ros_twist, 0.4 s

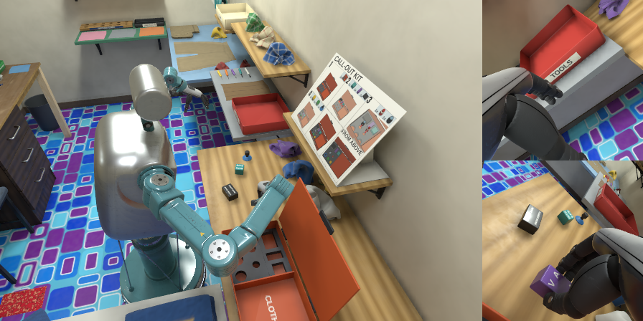R 464 -270 123, 0 0 -100, 13 99 0, 23, tips 15 28 124, 21 66 125, 4 66 125. L 371 429 156, 0 0 -100, -100 0 0, 96, tips 15 12 123, 21 -106 124, 4 -106 125. Base. Camera 129 -948 1012, 25 70 -66, 94 -34 0

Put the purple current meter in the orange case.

right_twist: {linear: {x: -0.034, y: -0.186, z: -0.007}, angular: {x: 0.00, y: 0.02, z: 0.03}}
right_gripper: {position: 0.008}
right_thumb: {thumb_x: 0.000, thumb_y: 0.000, thumb_z: 0.000}
right_index: {index_x: 0.000, index_y: 0.000, index_z: 0.000}
right_middle: {middle_x: 0.000, middle_y: 0.000, middle_z: 0.000}
left_twist: {linear: {x: 0.000, y: 0.000, z: 0.000}, angular: {x: 0.00, y: 0.00, z: 0.00}}
left_gripper: {position: 0.096}
left_thumb: {thumb_x: 0.000, thumb_y: 0.000, thumb_z: 0.000}
left_index: {index_x: 0.000, index_y: 0.000, index_z: 0.000}
left_middle: {middle_x: 0.000, middle_y: 0.000, middle_z: 0.000}
cmd_vel: {linear: {x: 0.000, y: 0.000}, angular: {z: 0.000}}
